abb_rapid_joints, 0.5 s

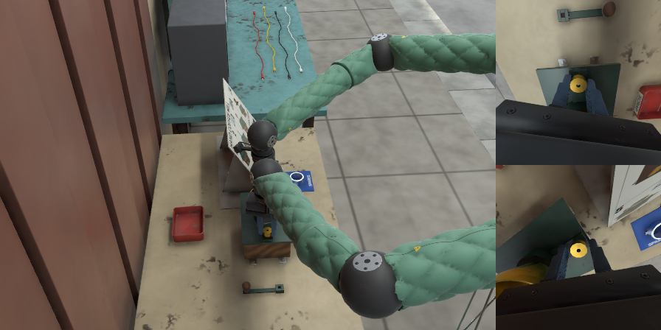R joints 66 43 -83 89 -108 80 59, 833 -259 140, 0 0 -100, -22 -98 0, 36. L joints 76 16 -98 81 -102 76 148, 810 -84 139, 0 0 -100, 98 -18 0, 26. Torso joints 845. Camera 748 927 1220, 8 -77 -64, -100 -9 -3
T_ROB_R: MoveAbsJ [66.4,43.2,-83.0,89.2,-107.6,80.3,59.1], vmax, fine, tool0;
T_ROB_R: g_MoveTo 36.3;
T_ROB_L: MoveAbsJ [76.2,15.6,-98.4,81.2,-102.0,76.1,148.1], vmax, fine, tool0;
T_ROB_L: g_MoveTo 26.0;
Set_torso [844.5];

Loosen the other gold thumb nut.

T_ROB_R: MoveAbsJ [62.8,42.8,-77.7,89.2,-110.3,83.0,122.1], vmax, fine, tool0;
T_ROB_L: MoveAbsJ [76.8,15.5,-99.3,81.2,-101.4,75.6,133.2], vmax, fine, tool0;
T_ROB_L: g_MoveTo 36.0;
